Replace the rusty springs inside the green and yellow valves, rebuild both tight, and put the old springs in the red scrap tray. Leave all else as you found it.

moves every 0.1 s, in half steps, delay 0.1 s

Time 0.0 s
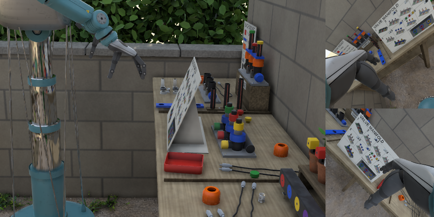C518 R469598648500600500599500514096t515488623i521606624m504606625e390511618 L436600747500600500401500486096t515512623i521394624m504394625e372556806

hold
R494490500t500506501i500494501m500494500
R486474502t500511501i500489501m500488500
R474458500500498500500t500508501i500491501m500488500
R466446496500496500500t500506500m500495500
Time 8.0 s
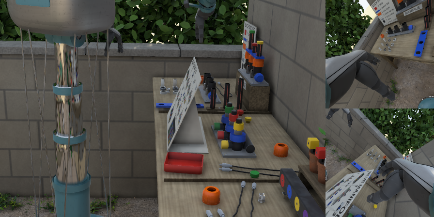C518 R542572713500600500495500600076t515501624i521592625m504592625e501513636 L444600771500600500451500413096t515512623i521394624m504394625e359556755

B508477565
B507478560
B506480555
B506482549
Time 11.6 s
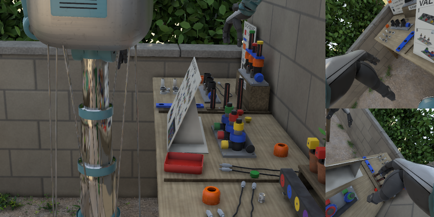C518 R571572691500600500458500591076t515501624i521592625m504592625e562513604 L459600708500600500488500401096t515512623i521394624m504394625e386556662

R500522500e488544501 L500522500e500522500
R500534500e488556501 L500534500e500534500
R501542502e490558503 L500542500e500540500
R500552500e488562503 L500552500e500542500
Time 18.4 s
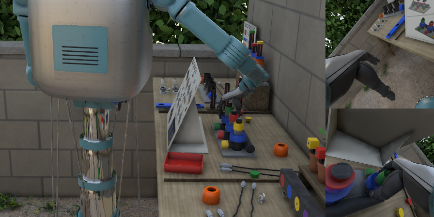C518 R573651691500600500420500560052t515513624i521581626m504580626e561571626 L459644708500600500488500401096t515512623i521394624m504394625e385601662

R501500498498392499500t501511499i500493500m501495499
R501500498500388500500t502522497i500486499m501492498
R501500498500388500500t503532492i499478496m501487496
R501500498499388498500t504534492i499477496m501487497
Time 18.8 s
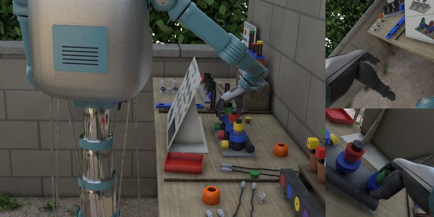C518 R573651691500600501400500492052t514514624i521582626m504580626e562571645 L459644709500600500488500401096t515512623i521394624m504394625e385601662

R501498498499388498500t504531492i499479496
R501498498498396499500t503522496i500485498m501491498
R501500498498434501500t501508499i500495499m500497499
R503500497500476500500t500499500i500501500m500501500
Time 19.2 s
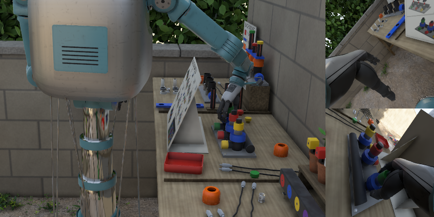C518 R572651691500600500437500422051t513515624i521581625m504580625e560571656 L459644709500600500488500401096t515512623i521394624m504394625e385601662

Ri500502500
R501500498500510500500t501499500i500502500m500502500
R498500501502548499500t501499500i500502500m500502500
R498500501502588499500t502495500i500504500m500505500
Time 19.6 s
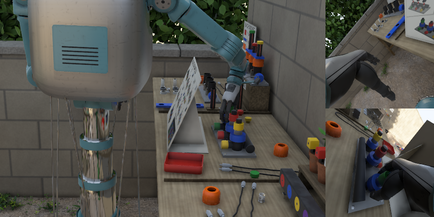C518 R573650690500600500445500417056t512512624i521583625m503582626e560571657 L459644708500600500488500401096t515512623i521394624m504394625e386601662

R499500498500606500500t502495500i500502500m501504500
R500502500500610500500t502497500m501502500
R500502500500612500500t501499500e513496424
R500500500502612499500t501504500i500497500m500497500
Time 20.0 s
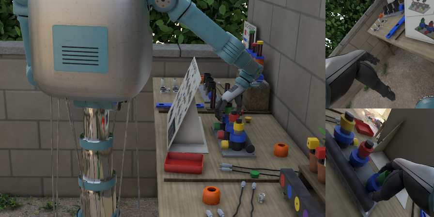C518 R573651690501600499403501474064t515508624i521586625m504586626e562572649 L459644708500600500488500401096t515512623i521394624m504394625e385601662

R500498500502612499500t500506500i500495500m500495500
R500498500502604501500i500495500m500495500
R501498502502564501500t500505500i501500500m500499500
R501498502502516499500t500504500i500496500m500498499
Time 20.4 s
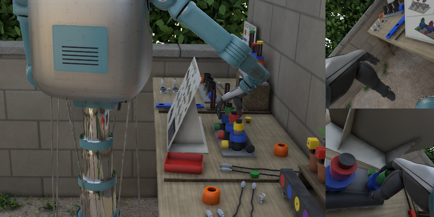C518 R573651690500600499415501552056t515512624i521584625m504583626e562570628 L459644708500600500488500401096t515512623i521394624m504394625e385601662

R501500502502458499500t501521496i499485498m500492498
R501502502500412500500t503538490i499473495m500486497
R501500502500392500500t504545485i499468493m501484497
R500500500500388500500t503541487i499470494m501486497
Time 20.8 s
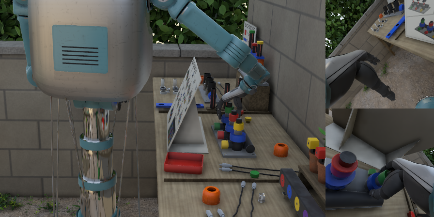C518 R573651690500600500409500542052t516515624i521583625m504582625e563571634 L459644708500600500488500401096t515512623i521394624m504394625e385601662

R500500500500386500500t503539488i499472494m501485497
R500500500500386500500t502532492i499477496m501487498
R499500498499386498500t501525494i499482497m501490498
R499500498498396499500t501516497i499488499m501494499
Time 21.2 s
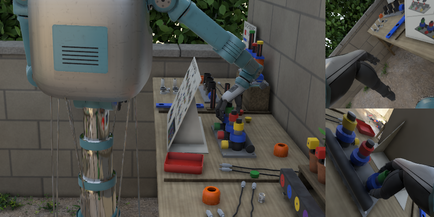C518 R573650691500600501412500452051t515516625i522581625m504581625e561571653 L459644708500600500488500401096t515512623i521394624m504394625e386601662

R499500498498434501500t500506500i499496500m500498500
Rt501501500i500501500m500501500
Rt501500500i500502500m500502500
R502500499500510500500t501500500i501502500m500503500
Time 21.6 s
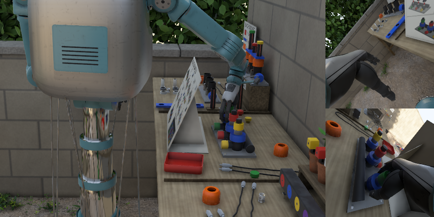C518 R573650691500600500447500415054t515513625i522582625m504581626e561570656 L459644708500600500488500401096t515512623i521394624m504394625e386601662

R500500500500548500500t501500500i500503500m500503500
R498500501500586500500t501495500i500506500m500505500
R499500498500606500500t501493500
R500500500500610500500t500495500i499502500m500502500
